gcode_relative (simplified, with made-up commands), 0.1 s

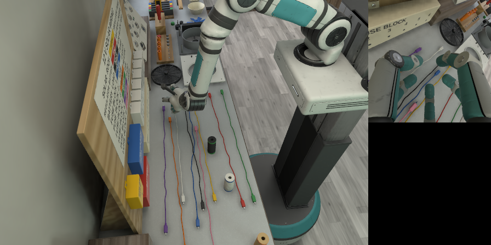R 574 -111 202, 29 -73 -62, -96 -19 -23, 46, tips 0 -31 147, 30 -9 147, 18 25 146, -18 25 146, -30 -10 146. Base. Camera 561 767 1059, -1 -65 -76, -100 8 -5

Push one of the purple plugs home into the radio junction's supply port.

G91 G1 X-0.6 Y-1.6 Z-1.9 A-0.1 B-0.7 C-0.8 S46.5
